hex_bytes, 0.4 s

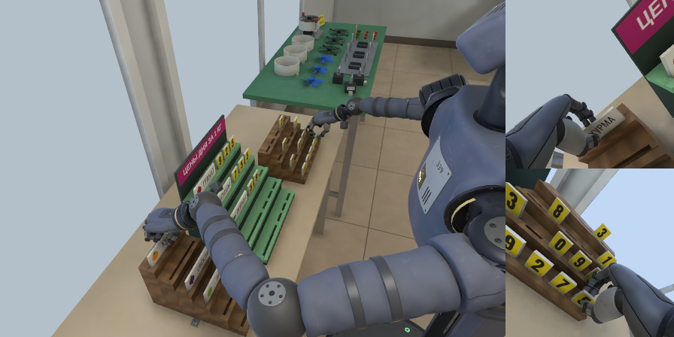R 241 868 1239, -15 97 18, -92 -20 33, 11, tips 15 33 124, 24 60 125, 6 59 125, -10 40 66, -21 39 59. L -266 717 575, -26 96 -2, 90 24 -37, 18, tips 15 -30 124, 23 -63 125, 6 -63 125, -10 -40 66, -21 -40 59. Base. Camera 1729, -3 64 76, 100 4 0

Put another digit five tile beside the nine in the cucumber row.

7F68097A88A27FE7F0FFF8028488018017B68028007A0803800800800800800800800800800800800800CFF800800800800800800800800800800800800800800800800800800
